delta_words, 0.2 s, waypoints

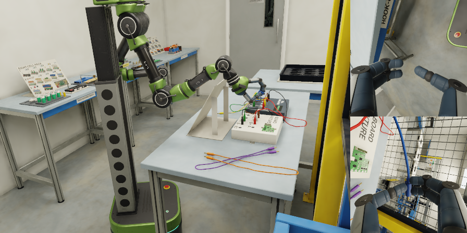R 390 398 1258, 93 36 -5, 36 -92 16, 4, tips 0 -11 127, 12 10 129, -12 10 130. L -48 609 1842, 55 84 2, -83 55 -3, 21, tips 0 20 130, 12 -18 131, -12 -18 131. Base. Camera 1505, -3 36 93, 100 7 0

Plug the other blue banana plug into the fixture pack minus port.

R left 3 down 17 away 9 tipaway 17 ccw 8 tipleft 3 close 4t500507497i500495497m500494497 L right 0 close 1t500500500i500500500m500500500 B500500500
